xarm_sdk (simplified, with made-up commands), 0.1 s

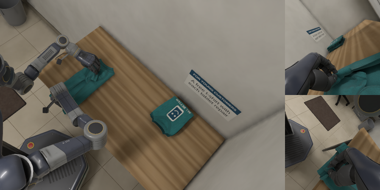R 270 141 835, 26 -30 -92, -49 78 -40, 0, tips 16 47 121, 22 59 126, 4 54 124, -13 50 122, -28 52 110. L 492 277 854, 33 -37 -87, -54 68 -50, 0, tips 17 -47 121, 23 -59 126, 4 -54 124, -13 -51 121, -28 -53 110. Base. Camera 352 -409 2163, 24 32 -92, 91 -40 10
right.set_servo_cartesian([270.3, 141.2, 834.9, -156.6, 3.1, -146.6])
right.set_gripper_position(0)
right.move_thumb(16.4, 47.0, 121.1)
right.move_index(21.8, 58.6, 126.2)
right.move_middle(4.0, 53.9, 123.9)
right.move_ring(-12.6, 50.5, 121.7)
right.move_little(-27.6, 52.0, 109.6)
left.set_servo_cartesian([491.8, 276.6, 853.6, -150.2, 1.1, -140.8])
left.set_gripper_position(0)
left.move_thumb(17.4, -46.6, 121.2)
left.move_index(22.9, -59.2, 126.0)
left.move_middle(4.0, -53.5, 124.3)
left.move_ring(-12.9, -51.1, 121.3)
left.move_little(-27.6, -52.7, 109.6)
base.move(0.0, 0.0, 0.0)

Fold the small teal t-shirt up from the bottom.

right.set_servo_cartesian([269.3, 143.8, 832.0, -153.3, 2.0, -145.1])
right.move_thumb(18.6, 66.7, 111.0)
right.move_index(19.8, 38.6, 118.0)
right.move_middle(4.5, 48.2, 121.1)
right.move_ring(-12.6, 50.4, 121.7)
right.move_little(-27.5, 52.8, 109.6)
left.set_servo_cartesian([490.3, 280.4, 848.8, -149.3, 0.7, -138.7])
left.move_thumb(19.0, -67.0, 110.3)
left.move_index(20.3, -40.7, 118.6)
left.move_middle(4.6, -48.4, 121.6)
left.move_ring(-12.9, -51.9, 121.3)
left.move_little(-27.5, -52.7, 109.6)
